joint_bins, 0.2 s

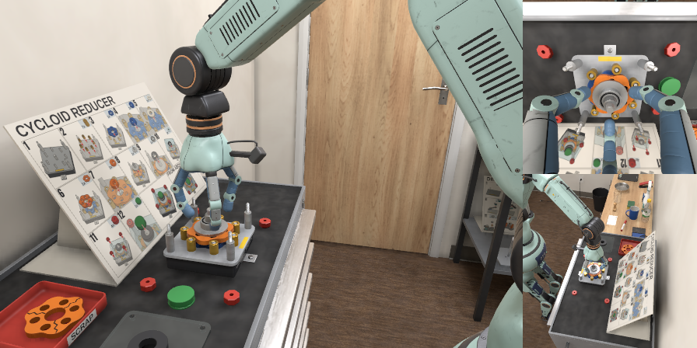R joints 20 22 97 2 56 -82, 466 -171 1048, -1 0 -100, 49 87 -1, 63, tips 0 -40 147, 34 20 147, -34 19 146. Torso joints 304. Base. Camera 222 431 1380, 22 -90 -37, -97 -24 0

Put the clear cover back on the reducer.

128 125 125 128 134 128 113 128 128 128 128 128 128 128 128 128 128 128 128 128
